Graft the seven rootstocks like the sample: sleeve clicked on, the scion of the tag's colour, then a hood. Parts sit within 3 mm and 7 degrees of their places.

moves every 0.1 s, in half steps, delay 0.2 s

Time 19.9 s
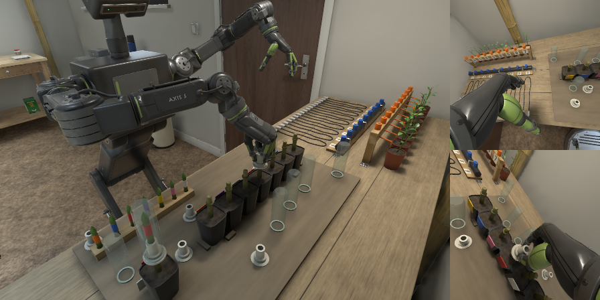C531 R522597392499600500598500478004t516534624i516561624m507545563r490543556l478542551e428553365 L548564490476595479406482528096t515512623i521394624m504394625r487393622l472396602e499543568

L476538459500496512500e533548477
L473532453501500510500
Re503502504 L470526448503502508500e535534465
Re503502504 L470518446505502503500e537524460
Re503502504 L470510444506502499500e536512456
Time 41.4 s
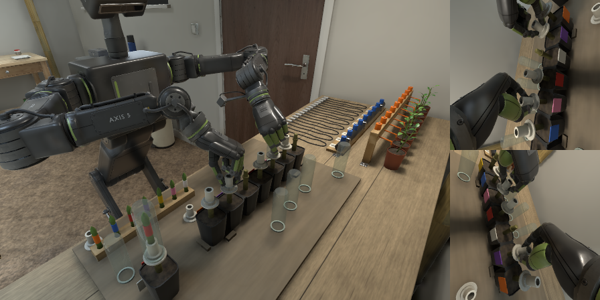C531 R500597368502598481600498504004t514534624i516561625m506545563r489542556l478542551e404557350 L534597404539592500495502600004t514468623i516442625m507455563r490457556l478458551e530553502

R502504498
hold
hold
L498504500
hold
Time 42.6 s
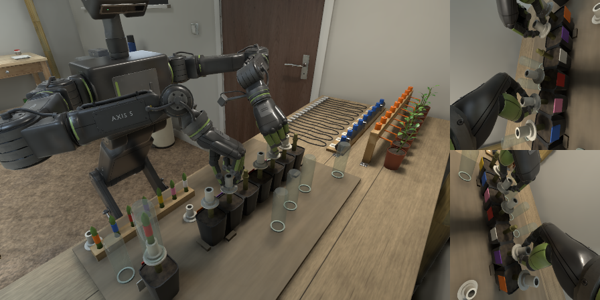C531 R500597368499598481600501504008t515531624i516563625m506545563r489542556l478542551e404556351 L535596403539592500495501600007t515471624i516442625m507455563r490457556l478458551e530552502

R469442494504504497500t500497500i499502500m500500506r500499505l500499504 L461440494499496506500t500502501i499495501m500501504r500501504l500501504
R446458488504504499500m500500506r500500504l501498504 L435460487497494510500t500499501m499501507r500503504l501502504e491472469
R424478479504506501500m500501504l501499504 L412484480500492512500i500499500m499500505r500502504l501502503
R407494473506508501500m500500502r500500502e411500483 L400500478500492514500t501498500l501501503
R401508472508508501500m500500502r500500502l501499502 L396512477498492514500m500500502
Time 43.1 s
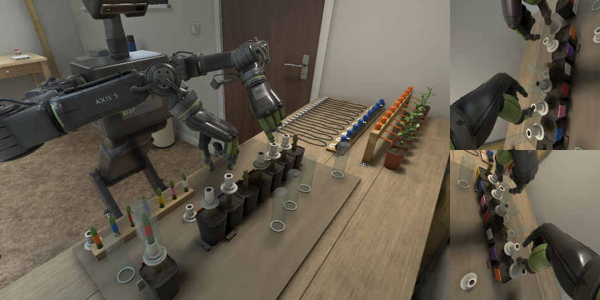C531 R494584366500599483600500502015t515526624i515567625m506544569r490541561l478540555e399551349 L528584401534594501492502600015t514475624i515433626m507456568r490459561l478460555e529546499

R401514472506508499500r500500502l500500502 L396518477498490514500m500500502r500499502l500500501
R403518474506508501500m500500502r500500502 L398520478498490514500m500500502l500500501
R404520476506510501500m500500502r500500502 L398520480498492516500m500500502l500500501
R404520476506510501500 L398522480498492516500
R404518476506508501500r500500501 L400524480498490514500e472504435
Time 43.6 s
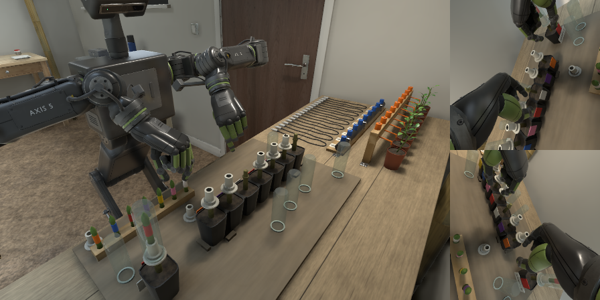C531 R468586358499599489600500494015t515526624i515567625m507544572r490541564l478539559e373554346 L499587394522598502483502599014t515474624i515433625m506456572r490460565l479461558e526545484

R405520475506508501500 L402528480498490514500m500500501l500500501e468508434
R405524475506508501500 L404534479498492514500e464516432
R407528475506508501500 L413546484498492514500
R412536476506508501500 L430560488498492512500
R422546481506506501500 L454568492497494508500
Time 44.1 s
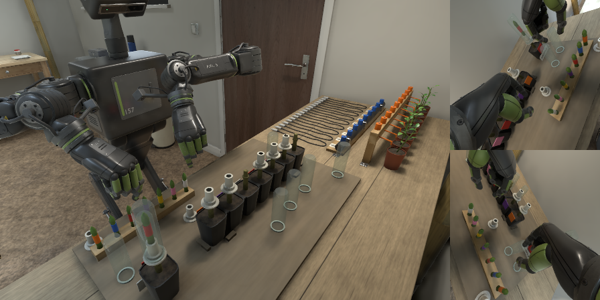C531 R445592352498600495599501487015t515526624i515567625m507544574r490541566l478539560e345558353 L474594389509600501476501597014t515474624i515433625m506456574r490460566l478461559e518547465

R437558487504506501500 L479568497499496506500
R463562493502504500500 L496554503
R486562498502502500500 L501538504
R498550500 L501518504
R500534502 L500506502
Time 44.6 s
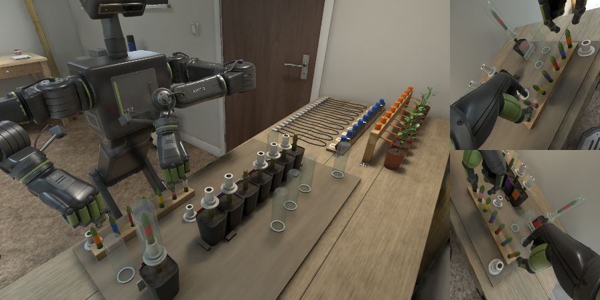C531 R423607346498600500598502480015t515526624i515567625m507544574r490541566l478539560e327560365 L460612385500600501470499595014t515474624i515433625m506456574r490460566l478461560e514558458

R499516504500502500500
hold
R500498502
hold
hold
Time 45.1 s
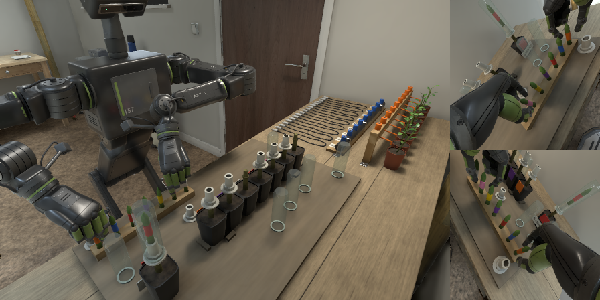C531 R423615346498600501598502479015t515526624i515567625m507544574r490541566l478539560e326560365 L460615385500600501471499596014t515474624i515433625m506456574r490460566l478461560e514560458

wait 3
R501496504 L501498504
R501496506
L501498504
hold
R500498502
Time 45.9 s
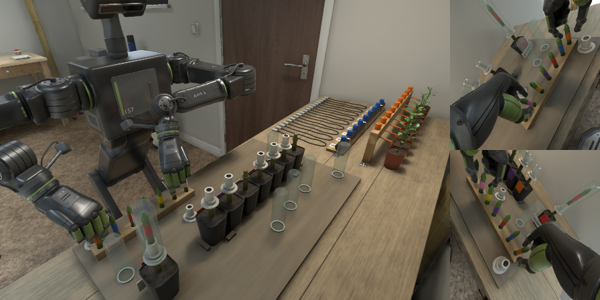C531 R423615346498600501598502479015t515526624i515567625m507544574r490541566l478539560e326560365 L460615386500600501471500596014t515474624i515433625m506456574r490460566l478461560e514560458

Rt500503500i500498500 Lt500498500i500502500
R502498502t500505500i500496500 L501498504t500495500i500505500
Ri500496500
R502498502t500505500i500496500 Lt500496500i500505500
Rt500504500i500496500 L501496504t500496500i500505500
Rt500504500i500496500 Lt500496500i500505500
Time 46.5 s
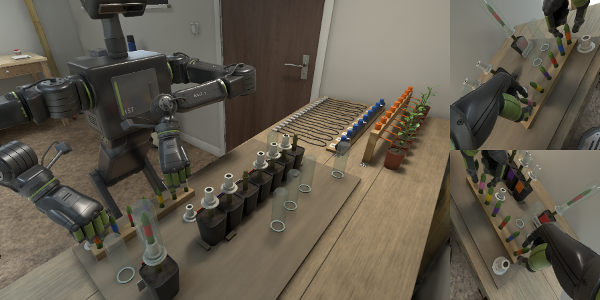C531 R423615346498600501598502479010t515530624i515565625m507544574r490541566l478539560e327560365 L460615386500600501471499596008t515470624i516436626m506456574r490460566l478461560e514560458

Rt500504500i500495500 Lt500496500i501506500
Rt500504500i500495500 Lt499500500i501503500
Rt500501500i500499500 Lt500496499i501505498m500500499r500500499l501499499
Rt501505498i501495498m500500499r500500499l501500499 Lt500494498i500506497m500500497r500500497l501500497
Rt501506498m500500497r500500497l501500497 L500500502t501492498i500507498
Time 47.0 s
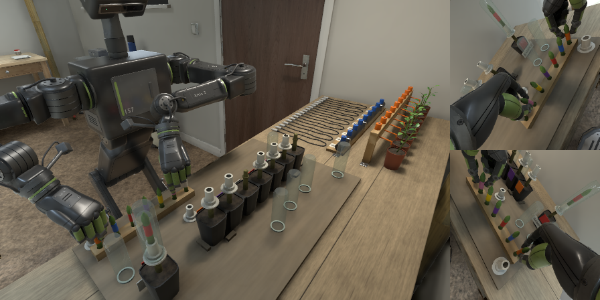C531 R423615345498600501598502479003t515534625i516560626m507544574r490541566l478539560e327560364 L460615386500600501471500596003t515467625i516441626m506456574r490460566l478461560e514560458

Rt501508498i501493498 Lt501492498m500500497r500500497l500500497
Rm500500497r500500497 Lm500500497r500500497l500500497
R501482504m500500497r500500497l500500498e502500500 L501482504t501493498m500500497e500484500
R501462504m500500497l500500498 L501460504e500468502
R505436503m500500497r500501498l500501498e504498497 L511434506m500500497r500499498l500499499
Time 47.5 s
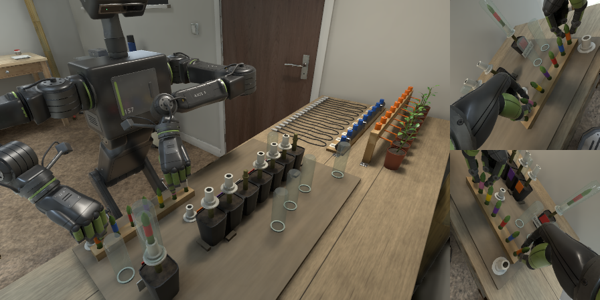C531 R423615345498600501598502479002t515535624i516559626m507544571r490540563l479539557e327560364 L460615386500600501471500596002t515466624i516442626m506456570r490460562l479461556e514560458

R513414504 L528418510
R535408507 L551416515
R556418512 L574428520
R573428514e574488453 L588434522
R583436512e583478456 L592442523
